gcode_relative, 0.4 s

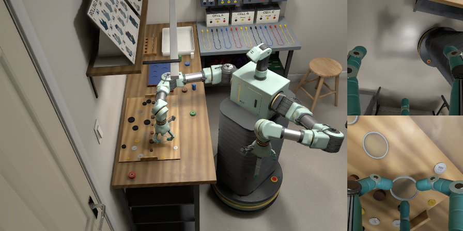R 562 -244 52, 0 0 -100, 49 87 0, 44, tips 0 -32 134, 25 14 133, -26 14 133. L 404 306 212, 0 0 -100, 0 -100 0, 142, tips 0 82 147, 71 -41 147, -71 -41 147. Base. Camera 1246 760 1451, -43 -56 -71, -75 66 -6

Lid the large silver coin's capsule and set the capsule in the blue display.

T1 G91 G1 X-52.9 Y-70.4 Z0.5 A0.0 B0.0 C0.0 S28.8
T2 G91 G1 X-0.2 Y-0.9 Z0.3
